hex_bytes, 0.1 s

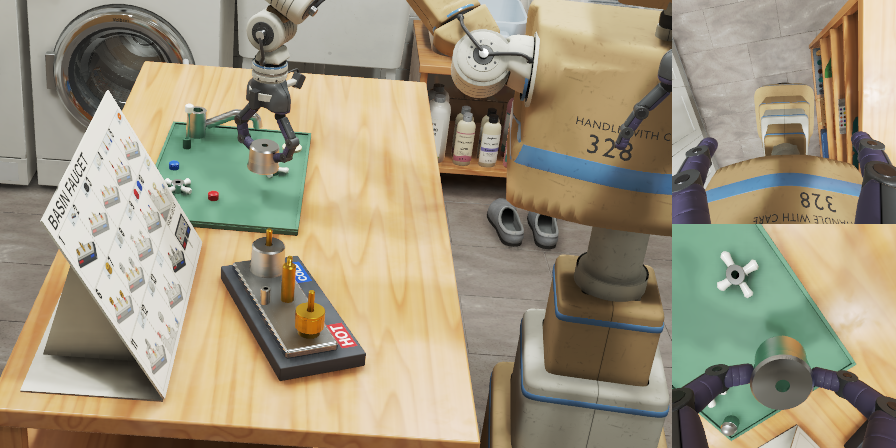R -60 853 1767, 0 100 1, 74 1 -67, 46, tips 0 -33 132, 0 30 131. L 521 624 1412, 0 100 0, -99 0 13, 126, tips 0 75 146, 0 -74 147. Base. Camera 1810, 4 48 87, 100 -8 0

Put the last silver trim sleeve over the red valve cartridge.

74D8F27C5800800800C02800800800800800800800800800800800800000800800800800800800800800800
